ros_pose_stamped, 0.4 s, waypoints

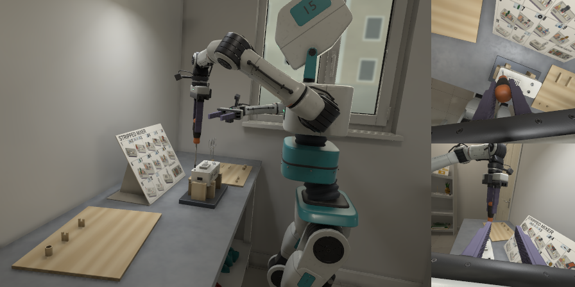R 453 -226 329, 30 95 -6, 95 -30 1, 55. L 475 33 307, 2 -1 -100, 47 -88 2, 29. Base. Camera 167 1175 486, 19 -96 -20, -98 -21 6
right_pose: {position: {x: 0.4532, y: -0.2256, z: 0.3292}, orientation: {x: -0.586, y: -0.431, z: -0.555, w: 0.403}}
right_gripper: {position: 0.0550}
left_pose: {position: {x: 0.4754, y: 0.0331, z: 0.3068}, orientation: {x: 0.970, y: 0.242, z: 0.009, w: 0.007}}
left_gripper: {position: 0.0288}
base: {forward: 0.0000, left: 0.0000, turn_left: 0.000}

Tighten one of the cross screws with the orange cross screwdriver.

right_pose: {position: {x: 0.4532, y: -0.2256, z: 0.3291}, orientation: {x: -0.586, y: -0.431, z: -0.555, w: 0.403}}
left_pose: {position: {x: 0.4747, y: 0.0331, z: 0.2997}, orientation: {x: 0.855, y: 0.518, z: 0.010, w: -0.001}}
left_gripper: {position: 0.0005}
